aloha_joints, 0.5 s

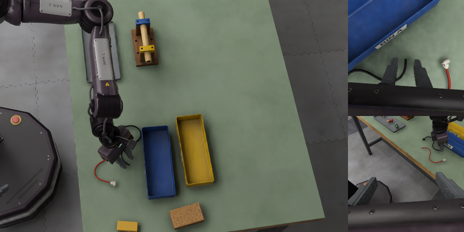R joints 38 71 -28 127 -65 30 -133, 381 -113 248, -3 81 -59, 98 12 13, 110. L joints 66 49 -80 93 -62 -33 -52, 578 231 29, 41 4 -91, 9 -100 0, 29. Torso joints 775. Camera 998 -175 1764, -22 33 -92, 76 65 6
[1.146, 0.849, -1.395, 1.623, -1.085, -0.577, -0.900, 0.26, 0.664, 1.237, -0.493, 2.213, -1.143, 0.524, -2.318, 1.00, 0.775]

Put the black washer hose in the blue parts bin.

[1.124, 0.834, -1.410, 1.583, -1.031, -0.581, -0.941, 0.22, 0.667, 1.234, -0.495, 2.209, -1.146, 0.523, -2.319, 1.00, 0.775]
